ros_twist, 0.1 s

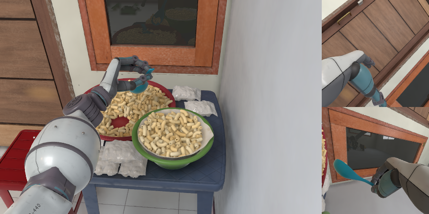R 619 -673 889, 50 -85 -19, 74 30 60, 0, tips 21 46 153, 33 66 154, 10 65 154. L 637 102 896, 51 -86 -2, -83 -48 -28, 119, tips 21 13 152, 30 -130 154, 6 -130 154. Camera -153 -801 1351, 79 8 -61, 9 -100 -2

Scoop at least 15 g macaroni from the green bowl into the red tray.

right_twist: {linear: {x: 0.112, y: 0.060, z: 0.038}, angular: {x: -0.44, y: 0.54, z: -0.05}}
right_gripper: {position: 0.000}
right_thumb: {thumb_x: 0.000, thumb_y: 0.000, thumb_z: 0.000}
right_index: {index_x: 0.000, index_y: 0.000, index_z: 0.000}
right_middle: {middle_x: 0.000, middle_y: 0.000, middle_z: 0.000}
left_twist: {linear: {x: 0.000, y: 0.000, z: 0.000}, angular: {x: 0.00, y: 0.00, z: 0.00}}
left_gripper: {position: 0.119}
left_thumb: {thumb_x: 0.000, thumb_y: 0.000, thumb_z: 0.000}
left_index: {index_x: 0.000, index_y: 0.000, index_z: 0.000}
left_middle: {middle_x: 0.000, middle_y: 0.000, middle_z: 0.000}
